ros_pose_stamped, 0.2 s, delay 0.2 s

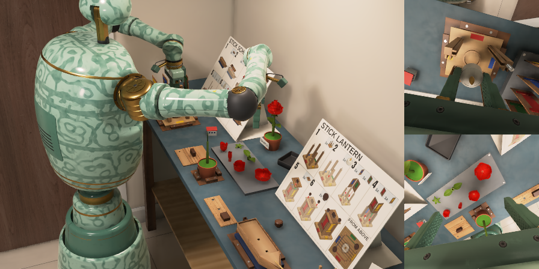R 460 -312 234, 0 0 -100, -58 -82 0, 110. L 452 176 116, 1 0 -100, 24 97 0, 37. Base. Camera -624 -1559 1143, 49 70 -51, 82 -57 0
right_pose: {position: {x: 0.4599, y: -0.3120, z: 0.2344}, orientation: {x: 0.953, y: -0.303, z: 0.000, w: 0.001}}
right_gripper: {position: 0.1100}
left_pose: {position: {x: 0.4518, y: 0.1755, z: 0.1162}, orientation: {x: 0.123, y: 0.992, z: 0.001, w: 0.004}}
left_gripper: {position: 0.0366}
base: {forward: 0.0000, left: 0.0000, turn_left: 0.000}

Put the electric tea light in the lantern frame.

right_pose: {position: {x: 0.4600, y: -0.3120, z: 0.2343}, orientation: {x: 0.953, y: -0.303, z: 0.000, w: 0.001}}
left_pose: {position: {x: 0.4529, y: 0.1768, z: 0.0671}, orientation: {x: 0.123, y: 0.992, z: -0.002, w: 0.000}}
left_gripper: {position: 0.0266}
base: {forward: 0.0001, left: 0.0000, turn_left: 0.000}
